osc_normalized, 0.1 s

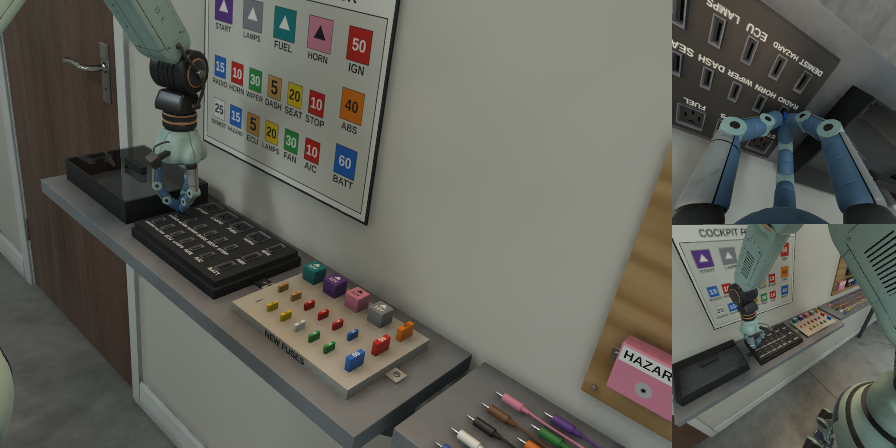R 485 25 54, 0 0 -100, 27 96 0, 0, tips 0 -10 145, 5 5 144, -5 5 144. Base. Camera -297 -698 552, 80 40 -44, 49 -86 11

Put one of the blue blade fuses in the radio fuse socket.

[-0.002, 0.001, -0.005, 0.000, 0.000, 0.000, 0.65, 0.000, 0.000, 0.000, 0.000, 0.000, 0.000, 0.000, 0.000, 0.000, 0.000, 0.000, 0.000]
